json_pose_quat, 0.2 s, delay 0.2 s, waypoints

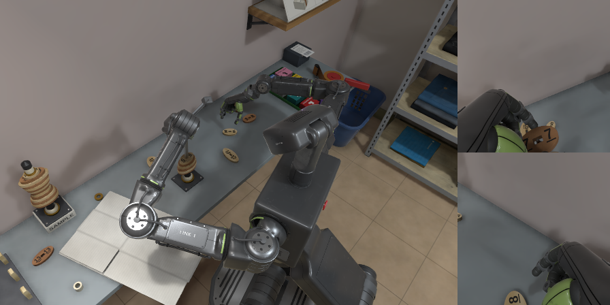R 433 -388 75, -1 37 -93, 100 0 -1, 35, tips 15 12 124, 15 82 125, 6 43 75, -10 40 66, -22 39 60. L 443 -58 264, -9 -36 -93, -97 26 -1, 19, tips 17 -23 125, 15 -70 126, 6 -44 66, -10 -41 60, -22 -41 54. Base. Camera -46 650 1123, 27 -61 -74, -88 -47 6
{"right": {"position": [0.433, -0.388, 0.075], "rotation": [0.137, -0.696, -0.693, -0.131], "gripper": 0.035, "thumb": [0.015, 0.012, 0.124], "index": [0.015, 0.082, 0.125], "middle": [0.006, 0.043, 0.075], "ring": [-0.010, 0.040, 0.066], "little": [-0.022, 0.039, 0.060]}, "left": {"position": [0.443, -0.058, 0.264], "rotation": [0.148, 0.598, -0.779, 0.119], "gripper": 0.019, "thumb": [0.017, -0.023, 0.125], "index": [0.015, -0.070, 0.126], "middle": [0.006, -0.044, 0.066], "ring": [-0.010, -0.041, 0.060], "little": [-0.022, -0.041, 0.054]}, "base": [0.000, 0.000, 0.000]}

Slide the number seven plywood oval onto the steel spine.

{"right": {"position": [0.434, -0.389, 0.075], "rotation": [0.138, -0.693, -0.695, -0.130], "gripper": 0.036, "thumb": [0.015, 0.013, 0.124], "middle": [0.006, 0.043, 0.074], "ring": [-0.010, 0.040, 0.065], "little": [-0.021, 0.039, 0.059]}, "left": {"position": [0.443, -0.057, 0.258], "rotation": [0.148, 0.600, -0.777, 0.116], "gripper": 0.004, "thumb": [0.016, -0.027, 0.124], "index": [0.016, -0.065, 0.125], "middle": [0.006, -0.044, 0.067], "ring": [-0.010, -0.042, 0.060], "little": [-0.021, -0.041, 0.054]}}
